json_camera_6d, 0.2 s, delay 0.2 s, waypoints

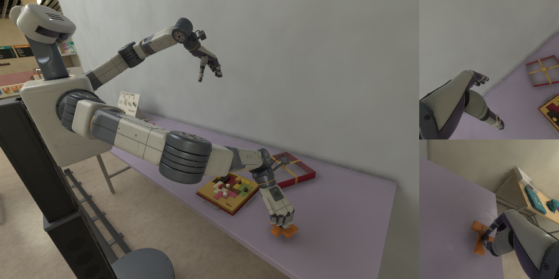R 238 278 667, 11 90 43, 40 36 -84, 5, tips 15 32 124, 16 60 125, 7 44 66, -10 41 59, -21 40 53. L 4 -288 921, 11 90 43, -77 35 -53, 96, tips 15 12 123, 21 -106 124, 4 -106 125, -13 -107 122, -28 -104 102. Base. Camera 622, -11 -90 -43
{"right": {"position": [0.238, 0.278, 0.667], "rotation": [0.908, -0.267, 0.322, 0.404, 0.355, -0.843], "gripper": 0.005, "thumb": [0.015, 0.032, 0.124], "index": [0.016, 0.060, 0.125], "middle": [0.007, 0.044, 0.066], "ring": [-0.010, 0.041, 0.059], "little": [-0.021, 0.040, 0.053]}, "left": {"position": [0.004, -0.288, 0.921], "rotation": [0.627, 0.276, -0.729, -0.772, 0.348, -0.532], "gripper": 0.096, "thumb": [0.015, 0.012, 0.123], "index": [0.021, -0.106, 0.124], "middle": [0.004, -0.106, 0.125], "ring": [-0.013, -0.107, 0.122], "little": [-0.028, -0.104, 0.102]}, "base": [0.000, 0.000, 0.000]}

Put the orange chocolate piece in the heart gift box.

{"right": {"position": [0.193, 0.219, 0.744], "rotation": [0.576, -0.409, 0.708, 0.810, 0.169, -0.561], "gripper": 0.000, "thumb": [0.016, 0.041, 0.121], "index": [0.017, 0.051, 0.122], "middle": [0.007, 0.045, 0.064], "ring": [-0.011, 0.043, 0.056], "little": [-0.021, 0.042, 0.051]}, "left": {"position": [0.003, -0.289, 0.921], "rotation": [0.627, 0.276, -0.729, -0.772, 0.348, -0.532], "gripper": 0.096, "thumb": [0.015, 0.012, 0.123], "index": [0.021, -0.106, 0.124], "middle": [0.004, -0.106, 0.125], "ring": [-0.013, -0.107, 0.122], "little": [-0.028, -0.104, 0.102]}, "base": [0.000, 0.000, 0.000]}
